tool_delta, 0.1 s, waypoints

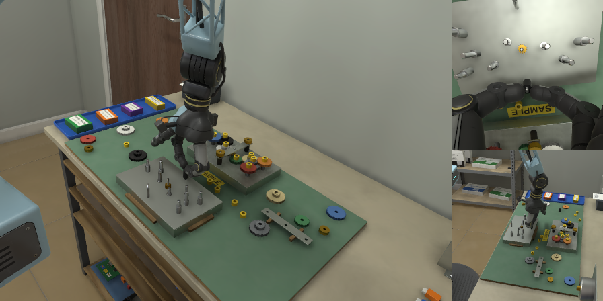R -51 524 717, -9 99 -6, -57 0 82, 6, tips 0 -16 158, 30 126 156, 0 13 160, -30 126 156. Camera 596, 5 54 84, 99 -10 0

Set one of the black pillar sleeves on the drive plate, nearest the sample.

R499500507500500500494t500505498i500500500m500494497r500500500
